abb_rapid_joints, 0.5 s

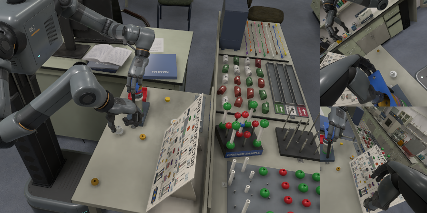R joints 17 50 6 116 69 -90 -11, 546 -313 319, 0 0 -100, 77 64 0, 59, tips 16 9 124, 27 84 125, 6 84 125, -13 41 66. L joints 37 36 -35 112 78 -84 -28, 483 24 225, -9 1 -100, 1 100 1, 56, tips 17 -8 124, 27 -81 125, 6 -81 124, -14 -43 56. Torso joints 753. Base. Camera 769 -923 958, -13 74 -66, 98 18 2
T_ROB_R: MoveAbsJ [17.4,49.5,5.7,116.1,69.1,-89.9,-11.4], vmax, fine, tool0;
T_ROB_R: g_MoveTo 58.5;
T_ROB_R: Set_thumb [16.3,8.9,123.7];
T_ROB_R: Set_index [26.9,83.8,124.7];
T_ROB_R: Set_middle [5.6,84.1,124.8];
T_ROB_R: Set_ring [-13.1,40.5,66.3];
T_ROB_L: MoveAbsJ [36.7,36.2,-34.9,111.8,78.3,-83.6,-28.3], vmax, fine, tool0;
T_ROB_L: g_MoveTo 55.9;
T_ROB_L: Set_thumb [16.8,-8.4,123.7];
T_ROB_L: Set_index [26.6,-80.8,124.9];
T_ROB_L: Set_middle [5.6,-80.7,124.1];
T_ROB_L: Set_ring [-13.6,-43.0,56.3];
Set_torso [753.2];
Set_base [0.0,0.0,0.0];

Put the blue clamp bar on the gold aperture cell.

T_ROB_R: MoveAbsJ [17.5,49.5,5.6,116.0,69.0,-89.9,-11.4], vmax, fine, tool0;
T_ROB_R: g_MoveTo 58.7;
T_ROB_R: Set_thumb [16.3,8.3,123.8];
T_ROB_R: Set_index [27.2,84.0,124.7];
T_ROB_R: Set_middle [5.6,84.2,124.8];
T_ROB_R: Set_ring [-13.3,40.3,66.2];
T_ROB_L: MoveAbsJ [35.6,35.8,-36.3,110.4,76.9,-82.1,-30.0], vmax, fine, tool0;
T_ROB_L: g_MoveTo 41.4;
T_ROB_L: Set_thumb [19.0,-31.4,121.5];
T_ROB_L: Set_index [25.7,-69.8,123.8];
T_ROB_L: Set_middle [5.6,-70.0,122.1];
T_ROB_L: Set_ring [-13.5,-43.1,56.4];
